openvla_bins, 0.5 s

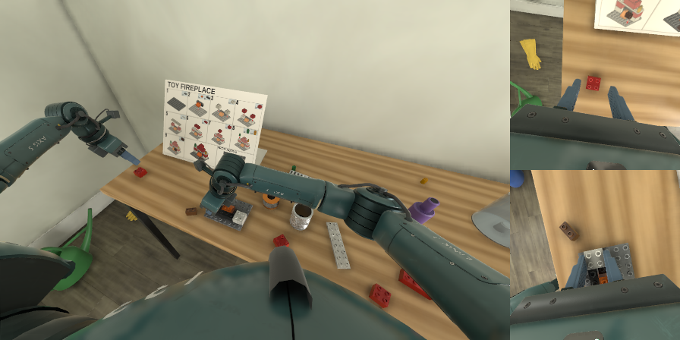R -133 113 553, -36 54 76, 39 -65 65, 31. L -447 -40 629, 16 48 86, 86 36 -36, 51. Base. Camera 499, 0 -71 -71

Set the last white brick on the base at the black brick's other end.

128 127 127 129 128 128 117 128 128 128 128 128 128 117 128 128 128
